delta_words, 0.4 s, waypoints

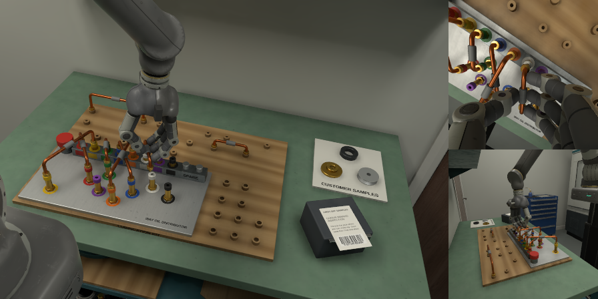R -122 633 724, -10 99 -3, 94 11 31, 8, tips 0 -17 175, 30 12 178, 0 15 177, -30 12 178. Base. Camera 758, 6 65 75, 100 -9 0

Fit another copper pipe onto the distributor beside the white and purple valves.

R right 1 down 5 tipaway 1 ccw 1 tipright 2 close 8t500508497i500496499m500496499r500495498
